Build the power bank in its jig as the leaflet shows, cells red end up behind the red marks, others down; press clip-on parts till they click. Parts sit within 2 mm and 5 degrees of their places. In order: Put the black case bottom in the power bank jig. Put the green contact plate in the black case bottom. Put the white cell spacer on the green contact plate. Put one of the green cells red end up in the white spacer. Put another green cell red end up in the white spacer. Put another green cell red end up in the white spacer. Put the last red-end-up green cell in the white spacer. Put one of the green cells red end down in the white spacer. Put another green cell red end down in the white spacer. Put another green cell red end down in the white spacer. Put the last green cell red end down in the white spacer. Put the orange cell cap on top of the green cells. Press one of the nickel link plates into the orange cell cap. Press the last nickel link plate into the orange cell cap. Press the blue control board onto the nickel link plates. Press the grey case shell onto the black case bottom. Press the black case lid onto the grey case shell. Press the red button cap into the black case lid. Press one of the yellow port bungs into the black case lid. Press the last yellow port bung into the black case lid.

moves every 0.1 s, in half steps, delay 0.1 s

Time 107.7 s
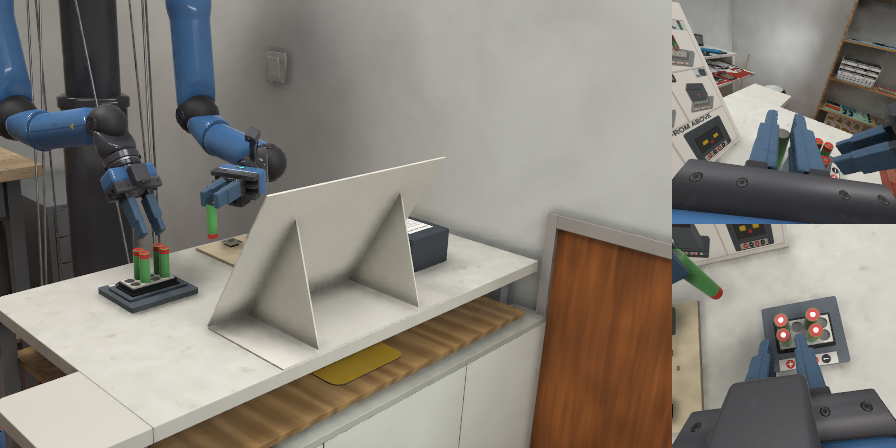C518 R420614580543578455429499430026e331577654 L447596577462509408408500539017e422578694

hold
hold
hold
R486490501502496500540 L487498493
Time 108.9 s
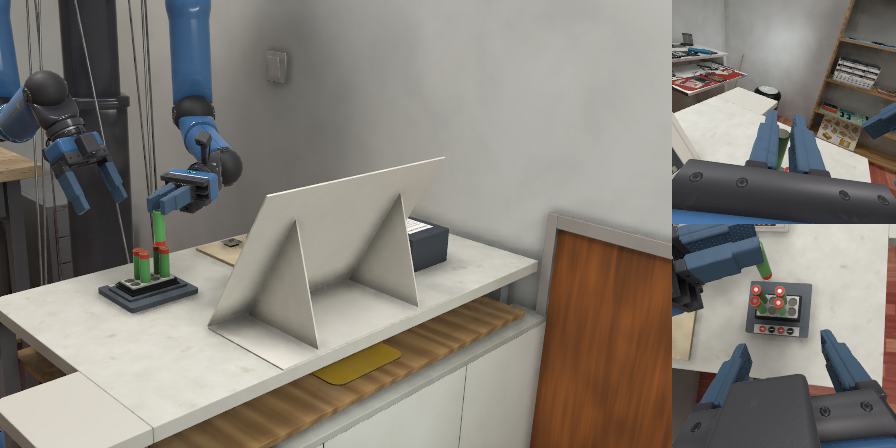C518 R397600578548584474452500412094e324578654 L421597563462509408408500538017e420578692

L463506489
L480506496
L494504499
hold
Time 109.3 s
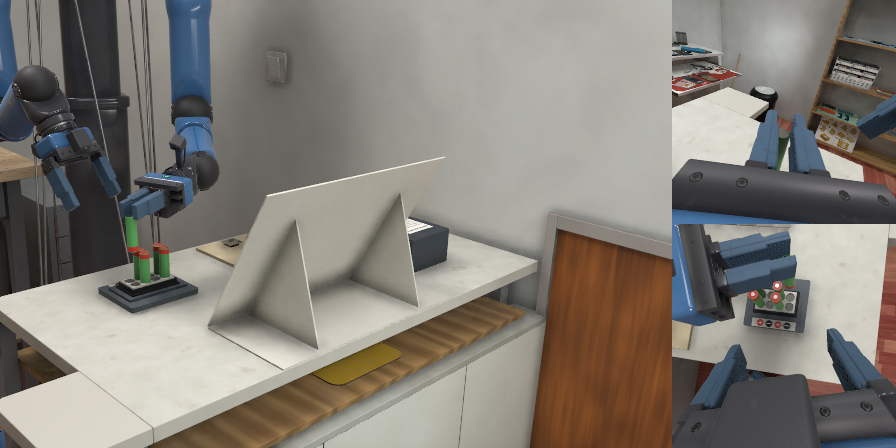C518 R395599578548584475453500412094e324578654 L414598560462509408408500538017e420578691

hold
L500500500
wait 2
L504502504498500502500
L506508505
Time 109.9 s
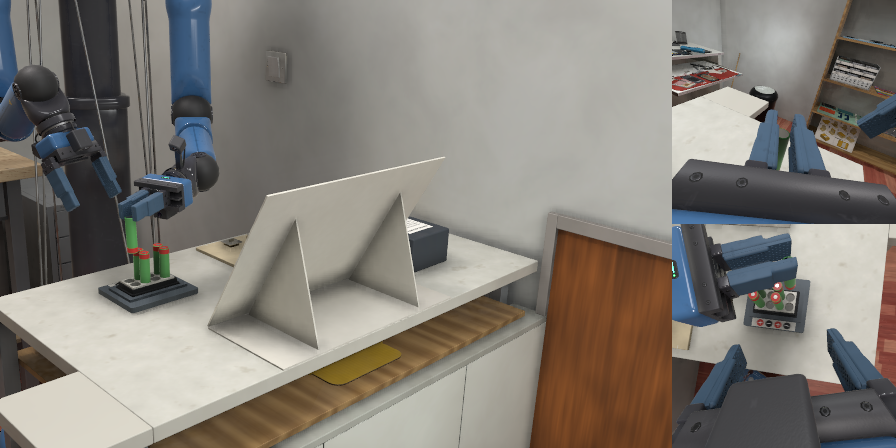C518 R395599578548584475453500412094e324578654 L415599561462509408408500539017e420578691

L504528502
L502548500
L500556500
L500554500
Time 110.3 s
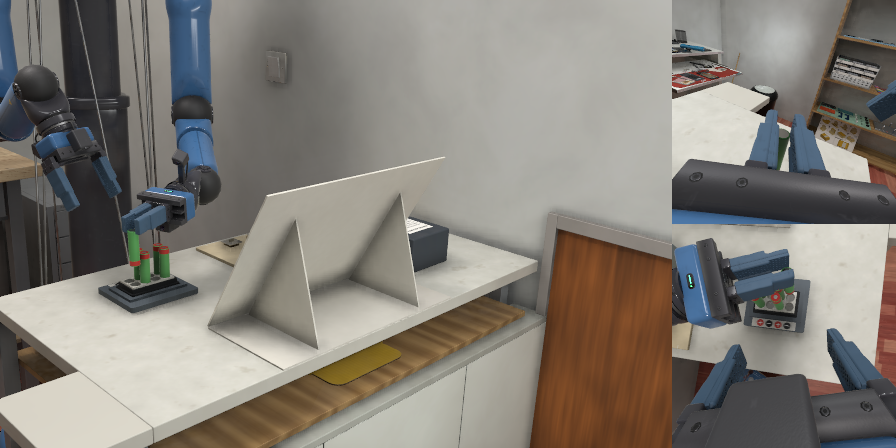C518 R395599578548584475453500412094e324578654 L415608561462508408408500539017e420578689

L500538502
L500518502
L500508500
L498506500
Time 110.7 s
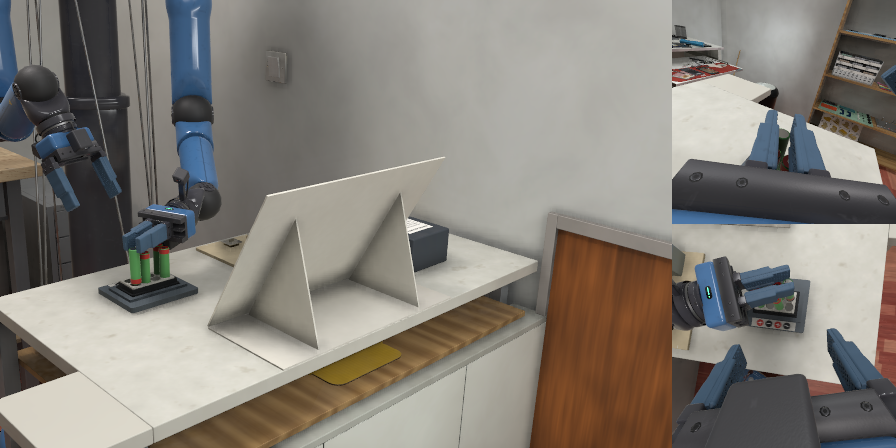C518 R395599578548584475453500412094e324578654 L415614561462508408408500539017e421577687

L498508500
L500508500
hold
hold
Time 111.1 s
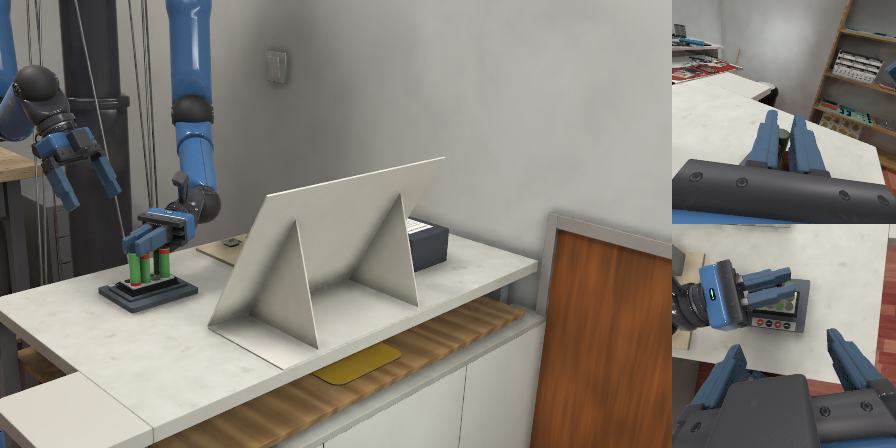C518 R395599578548584475453500412094e324578654 L415615561462508408408500539017e421577686

hold
L500498502500500500516
hold
hold
hold
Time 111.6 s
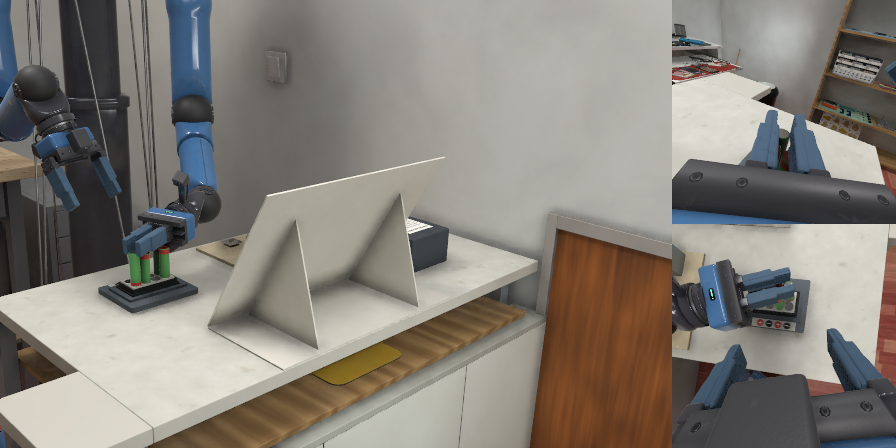C518 R395599578548584475453500412094e324578654 L415615561462509408408500539020e421577686

hold
L500500500
hold
hold
L503482506498502498500
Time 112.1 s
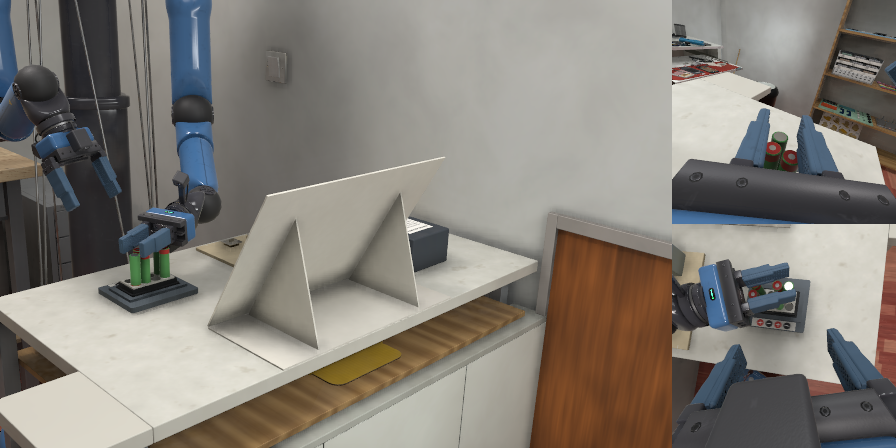C518 R395599578548584475453500412094e324578654 L415615561462508408408500539033e421577686

L507466517497508492500
L518468542496518478500
L530480567495528465500
L537502584498534460500
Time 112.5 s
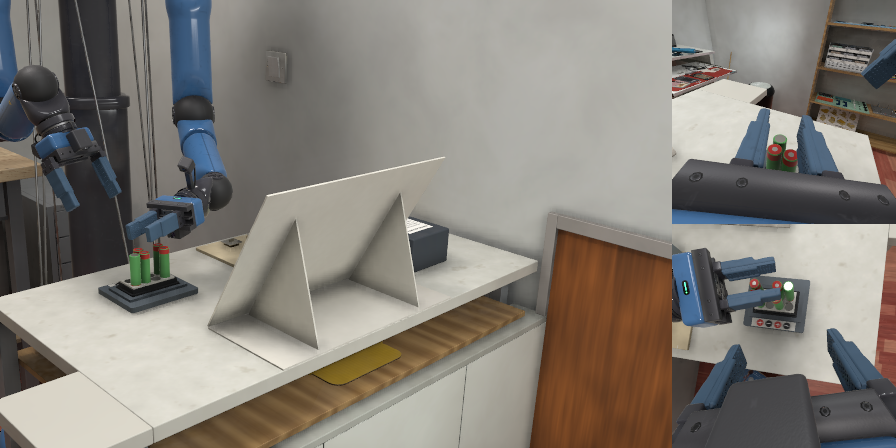C518 R395599578548584475453500412094e324578654 L419609570452513413415515550033e421578692

L542516588500534458500
L549522585502534456500
L553528583504532454500
L559528580506530452500
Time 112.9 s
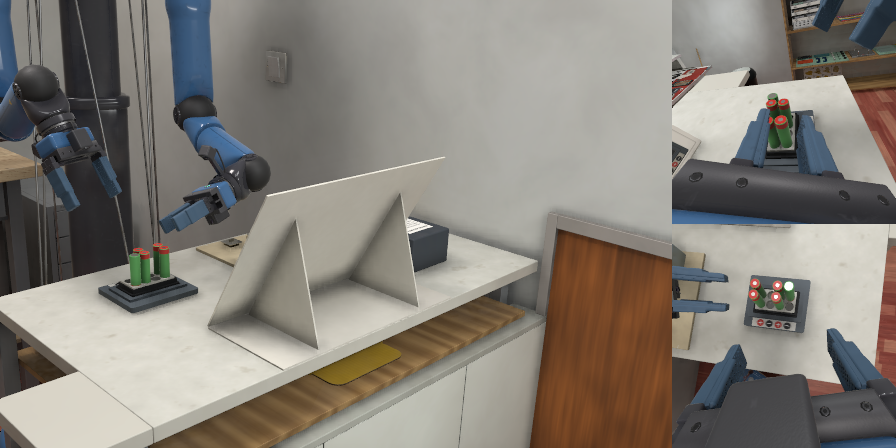C518 R395599578548584475453500412094e324578654 L430614589439533428439540569033e421578696

L566526576508530453500
L574526573508532453500
L578528571508530453500
L580528571510530453500
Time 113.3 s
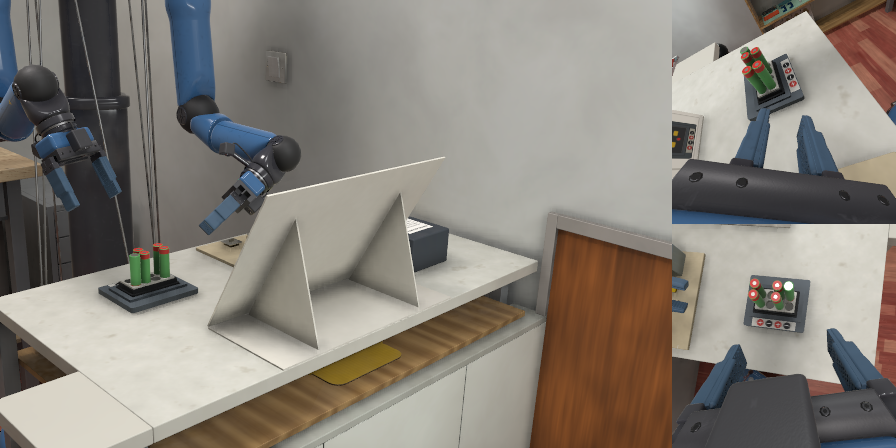C518 R395599578548584475453500412094e324578654 L446620606442559444473551581033e423578695

L582526572510532453500
L584524570510534453500
L586524568512532453500
L591518564512532453500
